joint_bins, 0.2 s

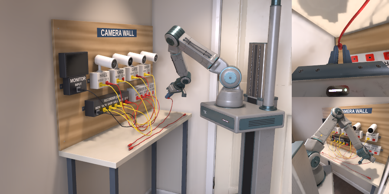R joints 36 52 -51 128 -35 -48 54, 190 -534 130, 24 -70 -67, 95 32 1, 11. Torso joints 538. Base. Camera 1076 1418 542, -34 -92 -19, -94 35 0

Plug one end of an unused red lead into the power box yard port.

139 124 129 119 100 116 123 0 128 128 128 128
